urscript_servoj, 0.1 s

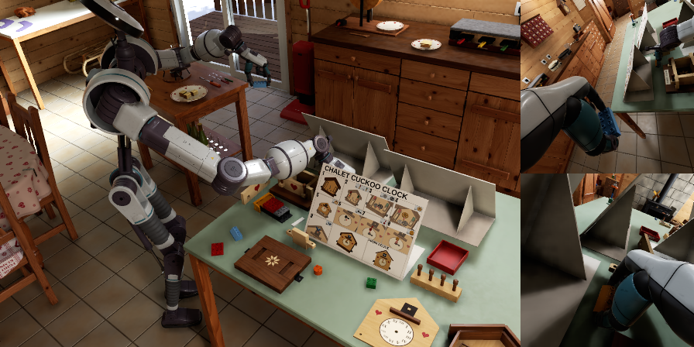R joints 64 24 -65 66 18 -70 97, 886 -179 21, 17 15 -97, 68 -73 0, 36, tips 21 18 153, 22 95 155, 9 54 81. L joints 45 63 -22 128 60 -83 31, 574 298 352, 1 0 -100, -97 26 -1, 34, tips 22 -24 153, 21 -101 155, 8 -56 78. Torso joints 551. Base. Camera 446 -1797 1295, 3 82 -58, 99 -10 -9
servoj([1.1127, 0.4206, -1.1303, 1.1552, 0.3172, -1.2284, 1.6940]) # right
rq_move(178) # right
set_thumb([0.021, 0.018, 0.153]) # right
set_index([0.022, 0.095, 0.155]) # right
set_middle([0.009, 0.054, 0.081]) # right
servoj([0.7870, 1.0968, -0.3886, 2.2395, 1.0523, -1.4490, 0.5369]) # left
rq_move(182) # left
set_thumb([0.022, -0.024, 0.153]) # left
set_index([0.021, -0.101, 0.155]) # left
set_middle([0.008, -0.056, 0.078]) # left
set_torso([0.551])
set_base([0.000, 0.000, 0.0000])

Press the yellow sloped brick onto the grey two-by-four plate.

servoj([1.1285, 0.4447, -1.1460, 1.1859, 0.3493, -1.2159, 1.6605]) # right
rq_move(210) # right
set_thumb([0.024, 0.057, 0.144]) # right
set_index([0.027, 0.058, 0.145]) # right
set_middle([0.009, 0.055, 0.079]) # right
servoj([0.7859, 1.0970, -0.3889, 2.2402, 1.0518, -1.4488, 0.5375]) # left
rq_move(215) # left
set_thumb([0.024, -0.060, 0.143]) # left
set_index([0.027, -0.064, 0.147]) # left
set_middle([0.008, -0.055, 0.079]) # left
